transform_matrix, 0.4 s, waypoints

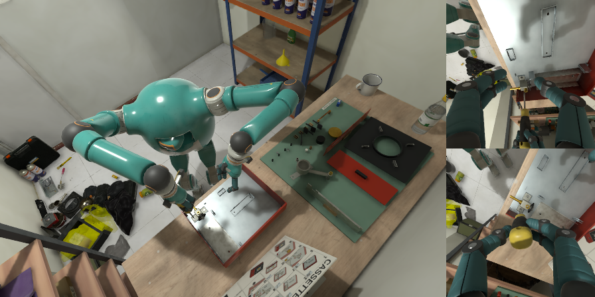R 497 27 195, -3 3 -100, 45 89 1, 22, tips 0 -21 144, 12 17 145, -12 19 146. L 428 192 142, 11 -35 -93, 96 27 1, 46, tips 0 32 145, 12 -31 147, -12 -31 146. Base. Camera 820 223 972, -56 -1 -83, 17 98 -13
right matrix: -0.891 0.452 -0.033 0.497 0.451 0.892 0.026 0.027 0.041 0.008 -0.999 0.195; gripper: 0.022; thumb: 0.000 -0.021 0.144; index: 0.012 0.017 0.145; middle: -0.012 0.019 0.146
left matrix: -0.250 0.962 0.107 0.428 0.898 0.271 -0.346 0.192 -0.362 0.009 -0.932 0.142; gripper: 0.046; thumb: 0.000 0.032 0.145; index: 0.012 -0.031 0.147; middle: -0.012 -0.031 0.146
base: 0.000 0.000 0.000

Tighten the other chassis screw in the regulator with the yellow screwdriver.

right matrix: -0.917 0.398 -0.033 0.497 0.397 0.918 0.024 0.027 0.040 0.009 -0.999 0.199; gripper: 0.007; thumb: 0.000 0.015 0.124; index: 0.012 -0.013 0.129; middle: -0.012 -0.010 0.132
left matrix: -0.249 0.963 0.107 0.428 0.898 0.271 -0.346 0.192 -0.362 0.009 -0.932 0.142; gripper: 0.045; middle: -0.012 -0.030 0.146
